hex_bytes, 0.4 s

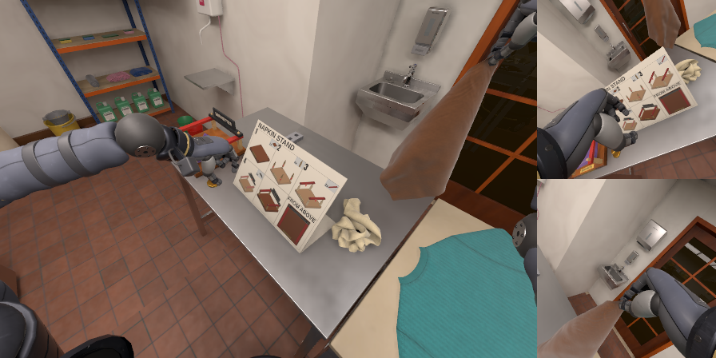R 452 132 479, 13 89 43, 24 -45 86, 0, tips 14 41 125, 16 52 126, 6 45 62, -10 43 56, -22 42 51. L -107 380 397, 12 98 12, -69 17 -71, 20, tips 15 -22 124, 15 -72 126, 6 -43 74, -10 -40 66, -21 -39 59. Base. Head 14 45. Camera 698, 0 71 71, 100 0 0

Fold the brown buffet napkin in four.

9175AE62984A8A26DFFFF800800800800800800800800800800800800800800800800800800800800800CA3800800800800800800800800800800800800800800800800800800800800
